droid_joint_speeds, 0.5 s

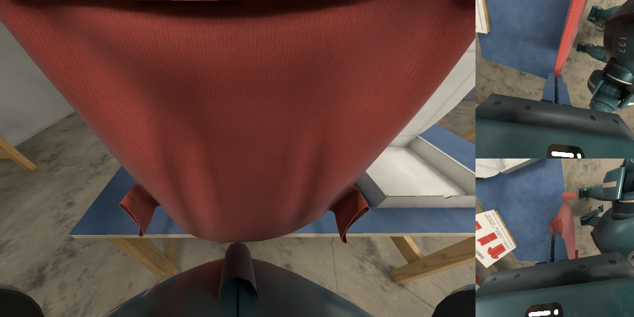R joints 162 37 -95 93 -39 115 -24, 263 -159 478, 24 0 -97, -97 -1 -24, 4. L joints 161 36 -93 93 -39 115 -21, 262 153 476, 24 1 -97, -97 -1 -24, 4. Torso joints 292. Base. Head 0 42. Camera 113 0 427, 74 0 -67, 0 -100 0

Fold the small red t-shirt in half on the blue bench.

[0.00, 0.00, 0.00, 0.00, 0.00, 0.00, 0.00, 0.98, 0.00, 0.00, 0.00, 0.00, 0.00, 0.00, 0.00, 0.99, 0.000, 0.000, 0.000, 0.000, 0.00, 0.00]
